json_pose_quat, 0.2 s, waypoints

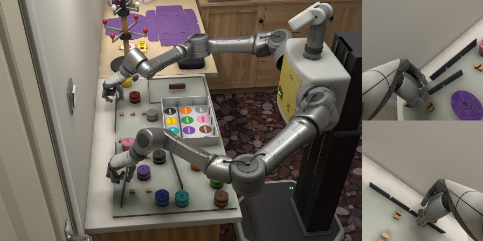R 829 -237 60, 0 0 -100, 100 0 0, 1, tips 18 38 122, 19 64 124, 7 47 80, -11 43 71. L 789 256 64, 0 0 -100, -99 11 0, 18, tips 16 -33 134, 25 -68 135, 6 -68 135, -11 -44 72. Base. Camera 698 1384 1217, -8 -78 -62, -99 10 0
{"right": {"position": [0.829, -0.237, 0.060], "rotation": [0.001, 0.708, 0.706, 0.002], "gripper": 0.001, "thumb": [0.018, 0.038, 0.122], "index": [0.019, 0.064, 0.124], "middle": [0.007, 0.047, 0.080], "ring": [-0.011, 0.043, 0.071]}, "left": {"position": [0.789, 0.256, 0.064], "rotation": [0.001, 0.666, -0.746, -0.001], "gripper": 0.018, "thumb": [0.016, -0.033, 0.134], "index": [0.025, -0.068, 0.135], "middle": [0.006, -0.068, 0.135], "ring": [-0.011, -0.044, 0.072]}, "base": [0.000, 0.000, 0.000]}

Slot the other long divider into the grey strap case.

{"right": {"gripper": 0.022, "thumb": [0.014, 0.020, 0.133], "index": [0.019, 0.086, 0.136], "middle": [0.006, 0.050, 0.103], "ring": [-0.011, 0.044, 0.071]}, "left": {"gripper": 0.019, "index": [0.025, -0.069, 0.135]}}
